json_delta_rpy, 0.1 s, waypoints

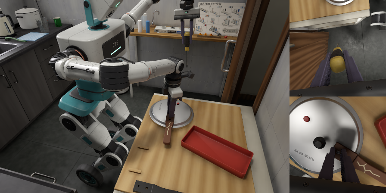R 454 -66 63, 0 0 -100, 55 -83 0, 15. L 433 288 294, 12 -8 -99, -99 -12 -11, 29. Base. Camera 619 -764 686, -32 74 -59, 93 38 -3

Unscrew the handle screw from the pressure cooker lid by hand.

{"right": {"position": {"x": 0.3, "y": -0.8, "z": 0.3}, "rotation": {"roll": 0.3, "pitch": -0.4, "yaw": -39.4}}, "left": {"position": {"x": -0.3, "y": -0.2, "z": 0.5}, "grip": 0.00}}
